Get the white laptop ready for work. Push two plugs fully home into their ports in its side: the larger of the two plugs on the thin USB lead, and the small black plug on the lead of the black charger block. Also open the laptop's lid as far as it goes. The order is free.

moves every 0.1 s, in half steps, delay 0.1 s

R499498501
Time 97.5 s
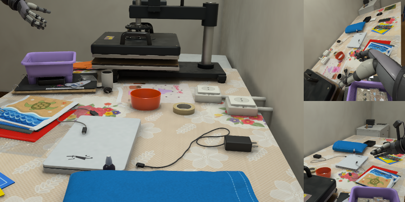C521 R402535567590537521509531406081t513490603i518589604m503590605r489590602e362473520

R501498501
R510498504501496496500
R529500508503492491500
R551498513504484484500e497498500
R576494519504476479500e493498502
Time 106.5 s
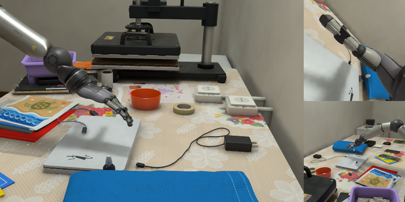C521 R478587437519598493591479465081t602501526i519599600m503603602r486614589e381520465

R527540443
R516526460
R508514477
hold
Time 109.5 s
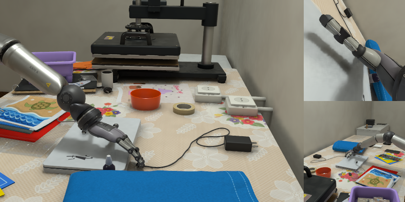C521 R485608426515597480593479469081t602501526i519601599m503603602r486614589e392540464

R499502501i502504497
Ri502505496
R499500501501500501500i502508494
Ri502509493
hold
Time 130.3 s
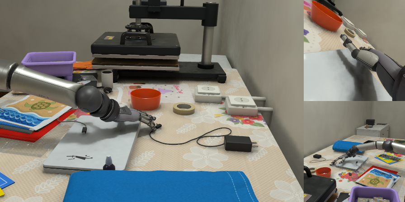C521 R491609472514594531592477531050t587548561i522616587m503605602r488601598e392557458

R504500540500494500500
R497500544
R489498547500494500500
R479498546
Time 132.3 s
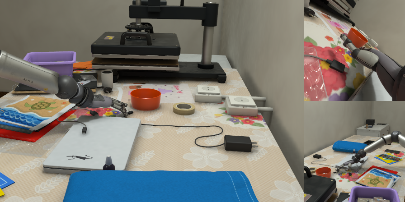C521 R466609498511594532590477538049t587548561i522616587m503604602r488602598e381541446

Re496474510
hold
hold
hold
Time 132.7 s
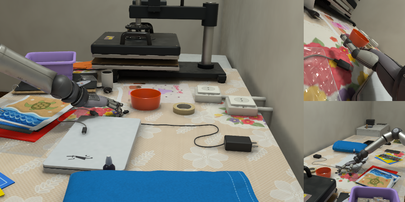C521 R463609499511594532590477537049t587548561i522616587m503604602r488601598e380535448

R499498501
hold
R499496501
R499480501
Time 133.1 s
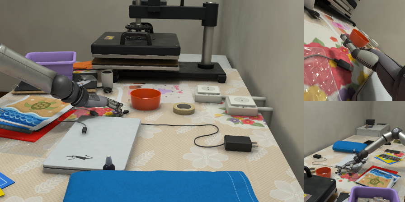C521 R463609499511594532590477537049t587548561i522616587m503604602r488602598e380535449

R500464503497502500500e496464518
R506452503494510500500e497442538
R511454505490518502500
R517464508487526505500
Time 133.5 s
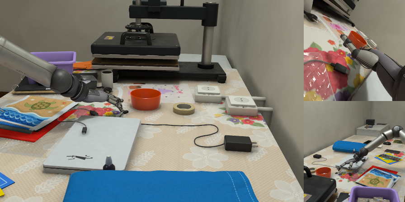C521 R464604499512595530591478535049t587548561i522616587m503604602r488601598e379530451

R522472512485532505500
R524480515483536506500
R524482515482538505500
R526484513480538506500
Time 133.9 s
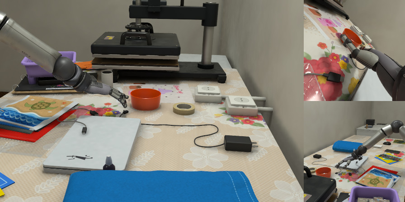C521 R467600500513597520596483520049t587548561i522616587m503604602r488601598e381519465

R526484513480538506500
R527484515482536505500
R526484516482536505500
R527484515482536505500
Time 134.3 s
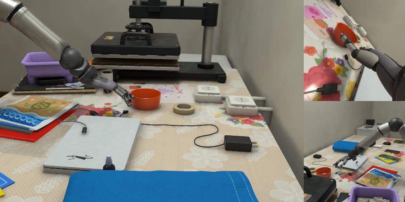C521 R471598501512599507599488502049t587548561i522616587m503604602r488601598e383513489

R526484516482536505500
R523484516483532503500
R519486515486528503500
R512490511
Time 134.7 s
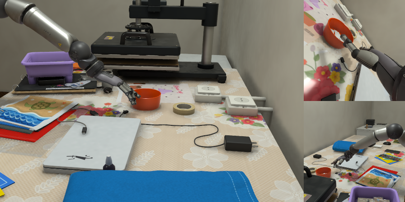C521 R476596502509599496598490484049t587548561i522616587m503604602r488601598e383519514

R504494507494510500500
hold
hold
hold
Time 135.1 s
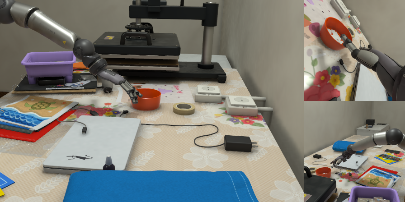C521 R477595503508599492597490478049t587548561i522616587m503604602r488601598e382525523

hold
Rt500500499
Rt500494505i499497502m500494502r500498500
Rt493478520i495489509m500469502r500481504
Rt474462535i492480514m501441483r502448494
Rt449455536i493479512m501445465r503438469
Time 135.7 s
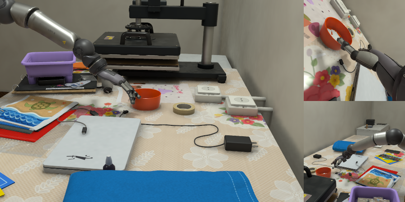C521 R477595503509599492597490478048t584535574i519608594m503583605r488589601e382525523

Rt436461522i496485507m501467464r503457457
Rr502483467
hold
Rt490497499m500499494r500499494
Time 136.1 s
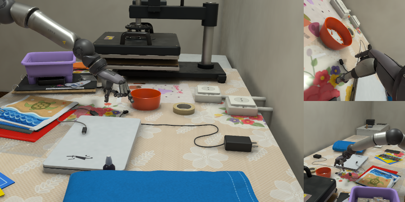C521 R477595503509599492597490478058t520491604i513587605m505537568r492534561e382525523

Rt495499500r500500496
Rm500500496r500501497
hold
R500498500t499505501i499495499
R500498500500502500500t500510500i500488492
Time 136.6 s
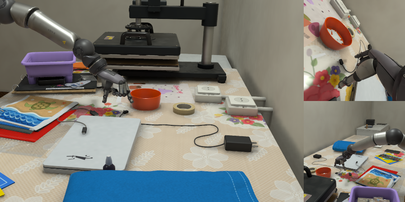C521 R477595503509599492597490478059t513490603i513586605m505537562r492534556e382525523

R501500501500504500500t500513494i500488490
R500502503501506501500t500513488i500490487
R500502503501508501500t500511487i500491492
R500502503501508501500t501511491i501490496
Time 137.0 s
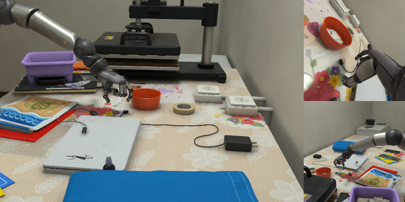C521 R477595503508599492597490477037t513504599i513571595m505537562r492534556e383526524

R501502501501508501500t501511496i501490499
R501504501i501495500
R501504501501506501500t500503500i500496500
R501502501500508500500i500498500
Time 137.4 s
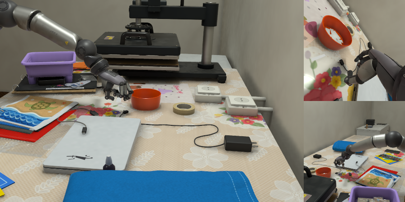C521 R478596503507600493596491473019t514517590i514560591m505537562r492534556e383528525

R501502501500508500500
R501502501501508501500t500503500
R501502501501508501500t500503499i500496499
R501502501t501500500i500499500
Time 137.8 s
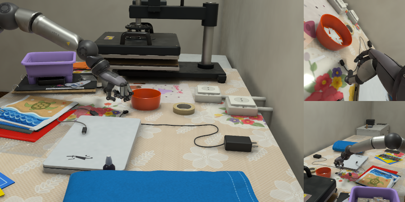C521 R478597504506600493595492469017t514518591i514558591m505537562r492534556e384530527

R500504500501506501500t501504499i501496499
R500502503501506501500t501501501i500501501
R500502503501508501500t500501500
R501502501501508501500
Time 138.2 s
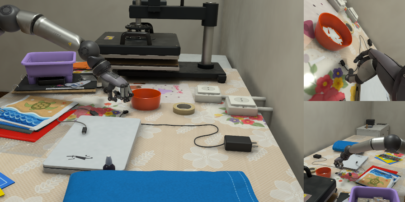C521 R479598504505600493594493465012t514521590i515555591m505537562r492534556e384532527

R500504500500508500500
R500502500500508500500
R500502503
R500502503501506501500
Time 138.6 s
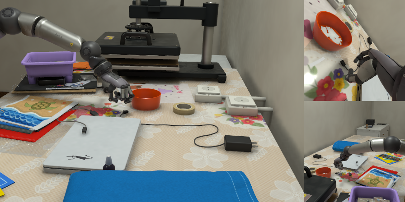C521 R479598504504600494592494461014t514521590i514557592m505537562r492534556e385534528

R501502501501508501500
R503502500501508501500
R501504501501508501500
R501504501501506501500
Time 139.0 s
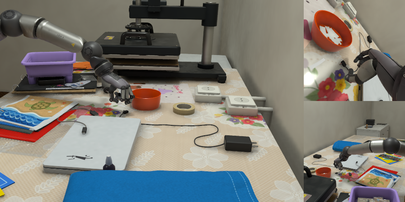C521 R479599504503600494590495458014t514521590i514557592m505537562r492534556e385536529

R500502500501506501500
R500502500501506501500
R500502500500508500500
R501504501500508500500
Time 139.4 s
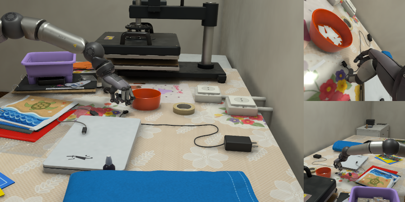C521 R480600504502600495589496454014t514521590i514557592m505537562r492534556e386538529

R500502503501508501500
R500502503501506501500
R501502501501506501500
R501502501501506501500
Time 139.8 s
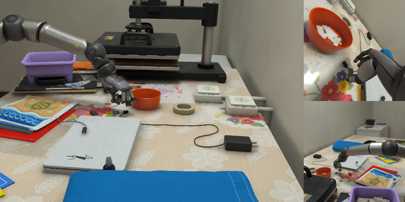C521 R480601504501600495587497451014t514521590i514557592m505537562r492534556e387540529

R501502501501508501500
R500502500500508500500
R500504500500508500500
R501504501501508501500
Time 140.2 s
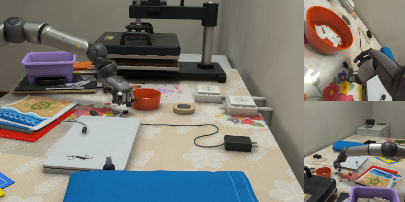C521 R481602505500600496585498447014t514521590i514557592m505537562r492534556e387542529

R501502501
R501502501501506501500
R500502500501506501500
R500502500501508501500
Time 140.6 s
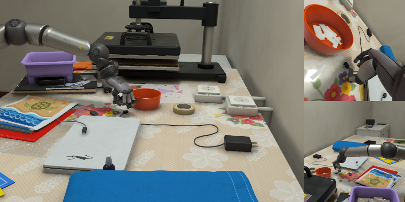C521 R481602505499600497583499444014t514521590i514557592m505537562r492534556e388544528

R501502501501508501500
R501502501500508500500
R501502501500506500500
hold
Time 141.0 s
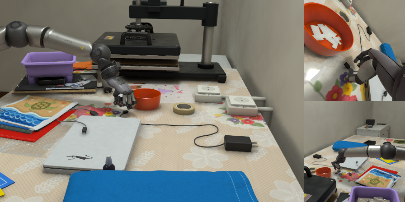C521 R482603505498600497580500440014t514521590i514557592m505537562r492534556e389546528

hold
hold
hold
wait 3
R496508502500502500500
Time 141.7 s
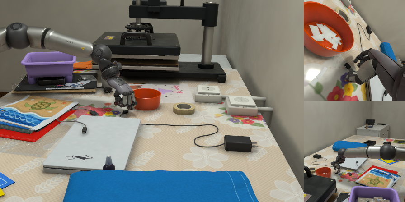C521 R482604505498600497580500439014t514521590i514557592m505537562r492534556e390546527

R496518502500504500500
R496524502
R496522502
hold
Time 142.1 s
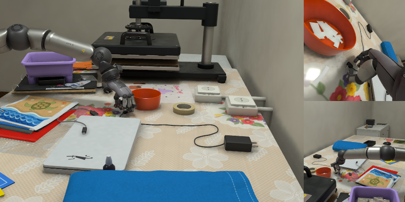C521 R482606505498600497579500438014t514521590i514557592m505537562r492534556e390548528

R497506500
hold
hold
hold
Rt500504500i500495500
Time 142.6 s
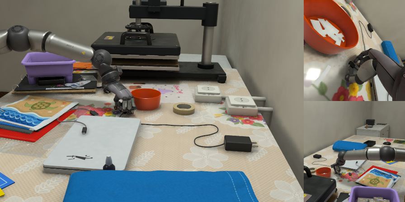C521 R482608505498600497579500438014t514521590i514557592m505537562r492534556e390549528

Rt500505500
Ri500495500
Rt500503500i501494499
hold
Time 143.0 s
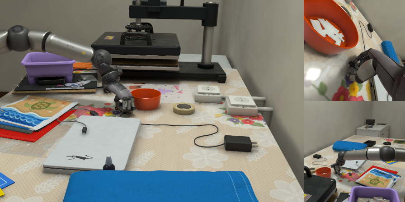C521 R482608505498600497579500438007t514525590i515552592m505537562r492534556e390549528

Rt500502500i501495500
Rt500502500i500495500
Rt500499499i500499499
Rt500502498i500497497m500500499r500500498
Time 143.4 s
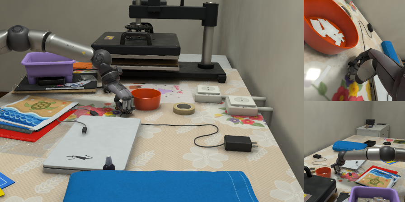C521 R482608505498600497579500438004t514526591i515548592m505537562r492534556e390549528

Rt501505497i501495496m500500497
Rr500500497
Rt501506499i501494498m500500497
Rm500500497r500500498
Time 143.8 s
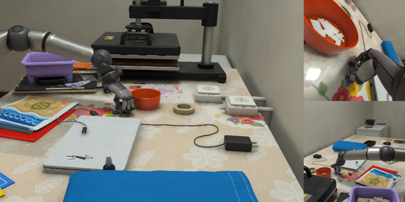C521 R482608505498600497579500438003t515527589i515548591m505537559r492534553e390549528

Rt500506498r500500498
Ri501493497m500500497r500500498
hold
Rm500500498r500500498
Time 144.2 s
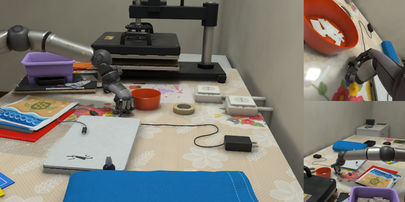C521 R482608505498600497579500438003t514527590i515547592m505537556r492534551e390549528

R497496500500498500500m500500498r500500498
R497490500500494500500
R494484500500486500500m500501498r500501498
R491482497500474500500
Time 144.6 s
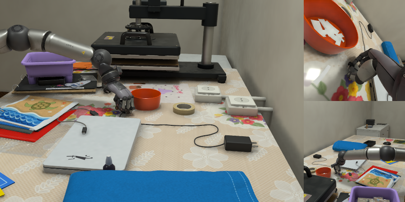C521 R482607505498600497580500439003t514527590i515547592m505537554r492534549e390548528

R489488497500464500500
R487492496500456500500
R486496495500452500500r500501499
R486496495500448500500e499440463
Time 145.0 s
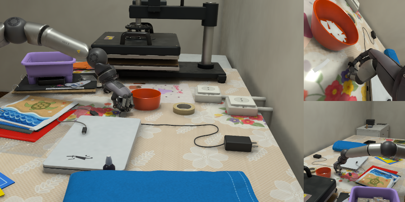C521 R480606505498600497590500456003t514527590i515547592m505538553r492535547e389542527

R486496495500448500500e502440452
R486496495500448500500e504440438
R486496495500448500500
R484496496500448500500
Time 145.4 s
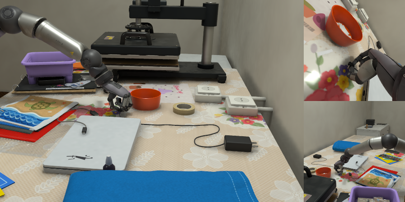C521 R478606503499600497598501482003t514527590i515547592m505538553r492536547e388532520

R486496498500448500500
R487496499500448500500
R489496497500448500500
R490496499501448499500
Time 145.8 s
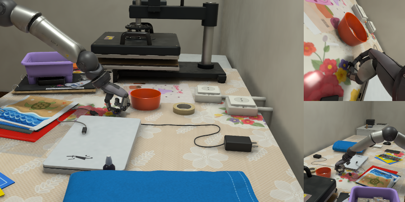C521 R477606503500600496599501510003t514527590i515547592m505538553r492536547e389525507

R491498497501448499500
R491498497501448499500
R493498499500448500500
R491498497500450500500
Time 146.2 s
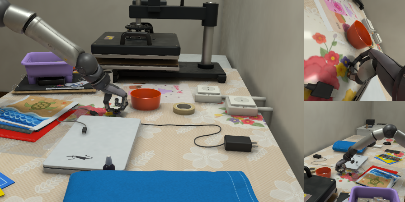C521 R475606502501600497593500538003t514527590i515547592m505538553r492536547e390523493

R491498497500450500500
R493498496501450499500
R493498496501448499500
R491498497501448499500
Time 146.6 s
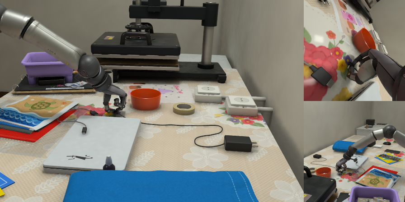C521 R474606502502600497579500562003t514527590i515547592m505538553r492536547e392526483

R491500497500448500500
R491498497500450500500
R491500497500450500500
R493498496500452500500
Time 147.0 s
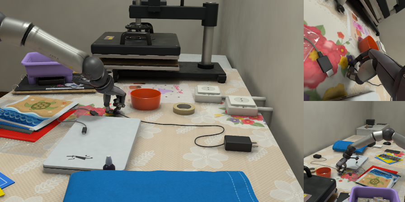C521 R474606502503600498558500581003t514527590i515547592m505538553r492536547e393531477

R493500496500456500500
R494506497500468500500
R496512499500480500500
R497512500t501506498i501493495
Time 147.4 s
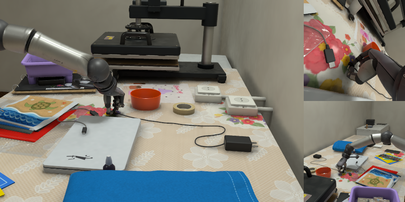C521 R473607501503600499538500593003t514527590i515547592m505538553r492536547e396538476

hold
hold
hold
hold
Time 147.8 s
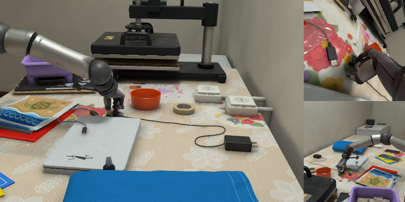C521 R473608501503600499536500593003t515526590i515547592m505538553r492536547e396539476

Rt500505498i501495497
Rt500502499i500498499
Rt500499500i500501500
Rt500498500i500502500
Rt500496500i500503500
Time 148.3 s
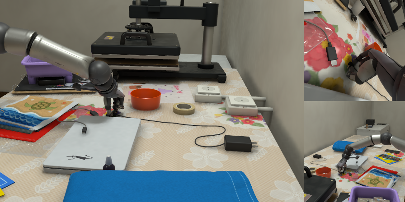C521 R473608501503600499536500593004t515526590i515547592m505538553r492536547e396539476

Rt500495500i500504500
Rt499490501i498512500m500499504r500499504
Rt499495500m500500505r500498505
Rm500500505r500498506
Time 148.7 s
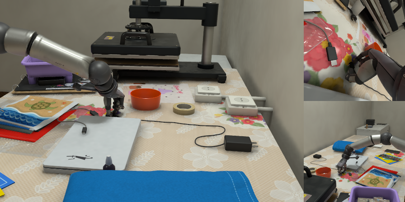C521 R473608501503600499536500593013t515520591i515553592m505537553r492536547e396539476

Rm500500505r500499505
Rm500500504
Rm500499504r500500502
R497496500
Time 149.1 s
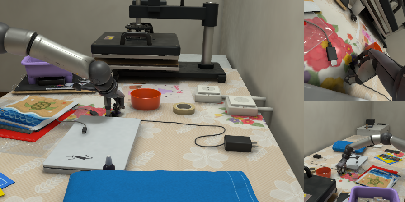C521 R473608501503600499536500593019t514517590i514561592m505537560r492534554e396539476

R499482501500502500500r500500501
R499468501500508500500
R497470503499520499500
R496478502499532499500
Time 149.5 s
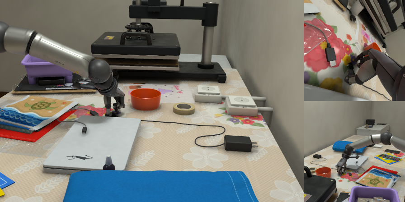C521 R473606501503600499537500593019t514517590i514561592m505536562r492534555e396538476

R496490502499542499500
R497494500500546497500
R497496500500548497500
R496496499501550499500
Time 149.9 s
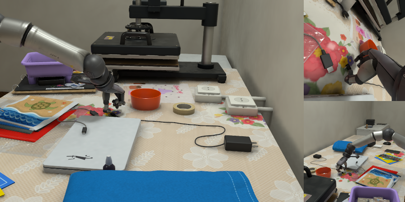C521 R473604501503600498555500584019t514517590i514561592m505536562r492534555e393531476

R496496499500550500500
R496496499500550500500
R497496500499550499500
R497496500499550499500
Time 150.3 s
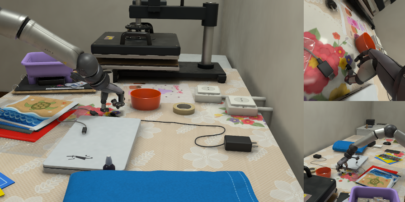C521 R472604501503600497575500566019t514517590i514561592m505536562r492534555e390525479

R499498499499550499500
R497498500499550499500
R497498500499550499500
R497496500500550497500
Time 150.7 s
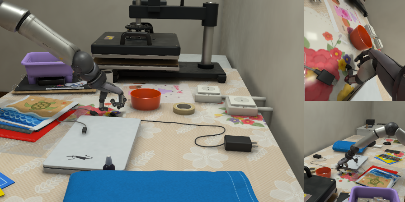C521 R472604501502600496590500543019t514517590i514561592m505536562r492534555e388520487

R497496500500550497500
R496496499499550499500
R496498499499550499500e489512605
R497498500499550499500
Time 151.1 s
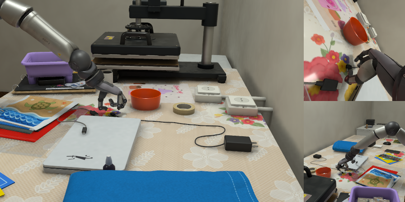C521 R472604501501600495599499517019t514517590i514561592m505536562r492534555e387518499

R497498500499550499500
R499496501499550499500
R499496501499550499500
R497496503500548497500
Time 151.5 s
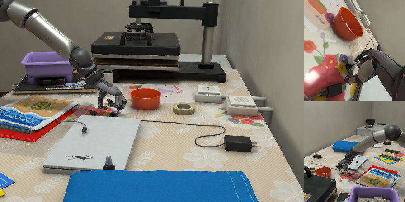C521 R472604500500600494599499489019t514517590i514561592m505536562r492534555e385522516

R497496503500542497500
R497496503500534497500
R497496503500522500500
R499498501500512500500
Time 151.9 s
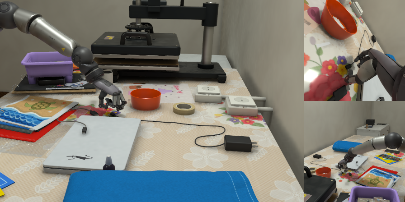C521 R472603501500600494594498466019t514517590i514561592m505536562r492534555e383530528

hold
R497498500
hold
hold
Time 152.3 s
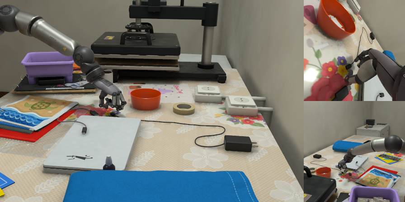C521 R471603501499600494592498461019t514517590i514561592m505536562r492534555e383532530

R499498501500510500500
R499500501500520500500
R499502501500532500500
R499504501500538500500
R499504501499542499500
